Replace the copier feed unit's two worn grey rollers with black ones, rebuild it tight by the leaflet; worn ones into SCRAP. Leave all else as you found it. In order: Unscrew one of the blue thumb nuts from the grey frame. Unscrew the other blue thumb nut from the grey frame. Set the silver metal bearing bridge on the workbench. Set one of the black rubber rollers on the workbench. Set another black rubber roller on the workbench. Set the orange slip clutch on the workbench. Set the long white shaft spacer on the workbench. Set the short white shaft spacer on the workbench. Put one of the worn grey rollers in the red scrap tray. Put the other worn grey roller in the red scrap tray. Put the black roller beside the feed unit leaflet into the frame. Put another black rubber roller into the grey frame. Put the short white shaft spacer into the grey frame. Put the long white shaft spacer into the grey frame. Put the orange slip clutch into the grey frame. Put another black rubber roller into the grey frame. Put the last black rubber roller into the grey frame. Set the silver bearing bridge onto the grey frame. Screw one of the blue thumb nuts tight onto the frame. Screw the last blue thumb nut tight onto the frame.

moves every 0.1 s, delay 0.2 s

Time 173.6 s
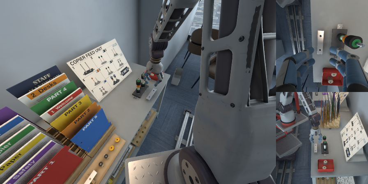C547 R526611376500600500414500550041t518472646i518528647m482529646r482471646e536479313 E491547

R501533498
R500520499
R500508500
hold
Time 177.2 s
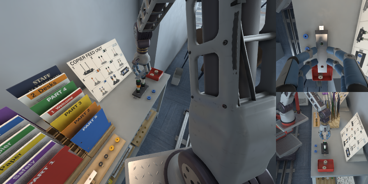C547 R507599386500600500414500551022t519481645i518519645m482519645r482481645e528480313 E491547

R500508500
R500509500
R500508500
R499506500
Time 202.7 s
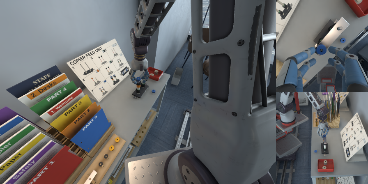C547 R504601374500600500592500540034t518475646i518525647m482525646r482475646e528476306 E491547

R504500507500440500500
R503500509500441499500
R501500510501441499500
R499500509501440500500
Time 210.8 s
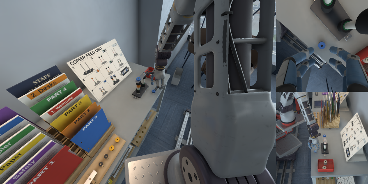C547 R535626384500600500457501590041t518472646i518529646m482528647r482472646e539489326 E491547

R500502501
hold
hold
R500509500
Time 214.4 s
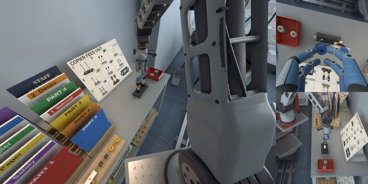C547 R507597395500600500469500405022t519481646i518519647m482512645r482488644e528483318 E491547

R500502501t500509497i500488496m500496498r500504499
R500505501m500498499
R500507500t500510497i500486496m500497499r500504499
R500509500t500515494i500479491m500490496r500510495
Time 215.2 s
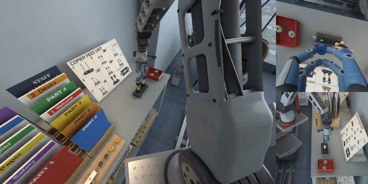C547 R507601395500600500469500405020t519482646i518518646m482505642r482494642e528485319 E491547

Rr500507497
R500501501500504500500t500514495i500480493m500494498r500506498
R502501503500525500500t500513495i500481493m500495498
R504501506500547501500i500482493r500505498
R506501507500558501500t500512496i500483494m500496498r500504498
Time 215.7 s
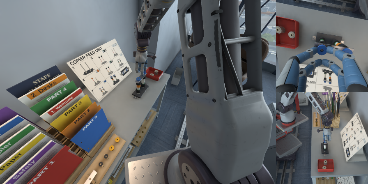C547 R508601396500600500455500411021t518482646i518518647m482506642r482494643e528485320 E491547

R508501505500560501500m500497499
R508501503500560500500t500511496i500484494r500503498
R509501502500560500500i500484495r500503499
R509501500500560501500t500511496i500485495m500498499r500502499
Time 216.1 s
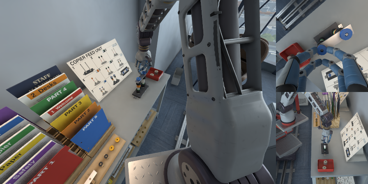C547 R511601398500600500403500476021t518482647i518518647m482506643r482493643e529486321 E491547

R509501498500560501500
R508501496500560501500
R507501494500560500500t500510496i500486495r500502499
R505501493500560500500
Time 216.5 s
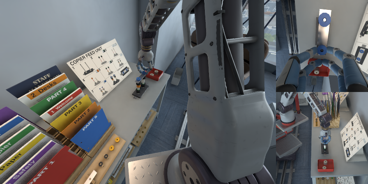C547 R515601397500600500427500568021t518482646i518519647m482506643r482493643e531485320 E491547

R504501492500560501500
R502501491500560501500t500511496i500485495r500503499
R500501491500561501500t500513496i500483494m500496498r500505498
R498501491499561501500i500482494m500495498
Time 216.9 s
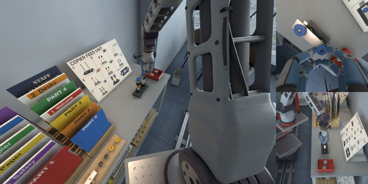C547 R516601393500600500507500600021t518482646i518518647m482506643r482493643e532483318 E491547

R496501492499560500500
R494501493500560500500i500483494m500496498r500504498
R493501494500560500500t500511496i500485495m500498499r500502499
R492501496500560501500t501510497i500487496m500499500r500501500
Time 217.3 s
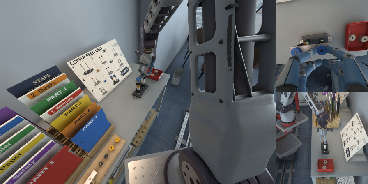C547 R515601390500600500575500566021t518482647i518518647m482506643r482493643e531482316 E491547

R492501498499560501500t501509497i500488496m500500501r500499500
R491501500499560500500i500489496m500501500
R491501502499560500500t500507498i500492498
R492501504500560500500t500502499i500497499
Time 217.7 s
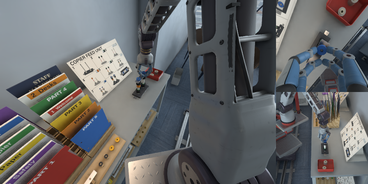C547 R510601389500600500596500473021t519481647i518518647m482507643r482492643e530482316 E491547

R493501505500557501500t499500500i500500501
R496501504500536501500t500499500i500501500
R499501502500513500500i500501500m500501500r500499500
Rt500499499i500501499r500498500
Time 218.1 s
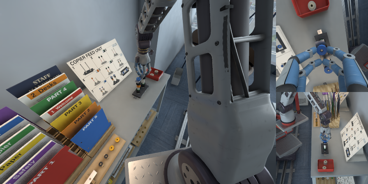C547 R508601391500600500561500421024t518480647i518520647m482507643r482492643e528483317 E491547

R500500500t500497500i500503500m500503501r500496501
Rt500493500i500507500m500511502r500489502
Rt500494500i500506500m500514503r500487503
Rt500498500i500503500m500513503r500488503
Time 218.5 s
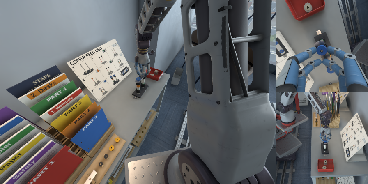C547 R508601391500600500561500420033t518475647i518524647m482513644r482486644e528483317 E491547

R501500499500496500500
R503498497500476500500m500505501r500496501
R506497496500454500500
R508498496500443499500
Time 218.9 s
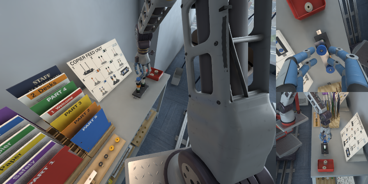C547 R509601390500600500571500430035t518474647i518526647m482523646r482477647e529482316 E491547

R508499497500441499500r500499500
R508500499500440500500
R509500501500440500500
R509500503500441499500
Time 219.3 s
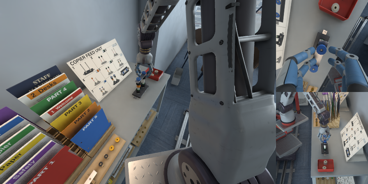C547 R512601389500600500600500508035t518475647i518526647m482525647r482476647e530481315 E491547

R508500505501441499500
R506501507500440500500
R505500508500440500500
R503500509500440499500
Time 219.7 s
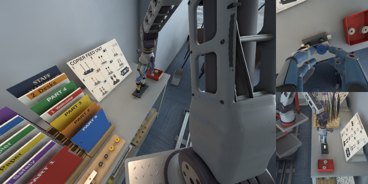C547 R515601391500600500557500582035t518475647i518526647m482525647r482475647e532482316 E491547

R501499508501440499500
R499500509500440500500
R497500508500441500500
R495501508500441499500
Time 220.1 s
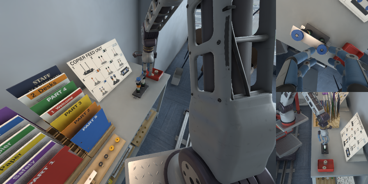C547 R516600395500600500473500596035t518475647i518526647m482525647r482475647e532483319 E491547

R494499507501440499500
R493501505500440500500
R491501503500441500500
R491502501500441499500
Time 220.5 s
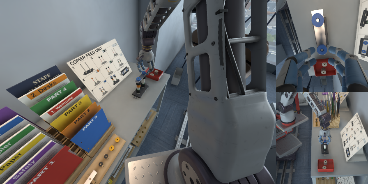C547 R514601398500600500409500540035t518475647i518526647m482525647r482475647e531485321 E491547

R491501499501442499500t500503500i500498500m500498500r500502500
R493501498500450500500t500506500i500494500m500495500r500505500
R495500498500461500500
R497500499500476500500t500506500i500494500m500495500r500505500
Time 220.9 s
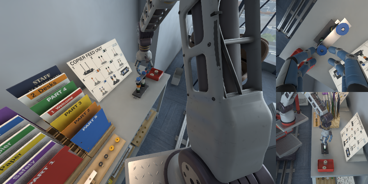C547 R510601398500600500411500454028t518478647i518523647m482522647r482478647e529486321 E491547

R498499499500487500500t500505500i500494500m500495500r500505500
R499500499t500507497i500490496m500491497r500509497
Rt500518491i500473487m500476488r500525488
Rt500526486i500464479m500468481r500532481
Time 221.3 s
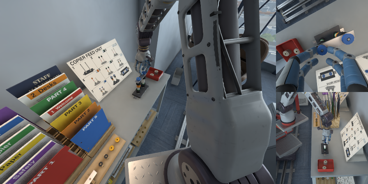C547 R509601397500600500420500439022t518481647i518519647m482515645r482486645e529486321 E491547

Rt500522489i500469484m500479488r500522488
R501499500500504500500t500522491i500470486m500485494r500515493
R503499502500524500500t501521491i500471487m500486494r500514494
R507499503500547500500
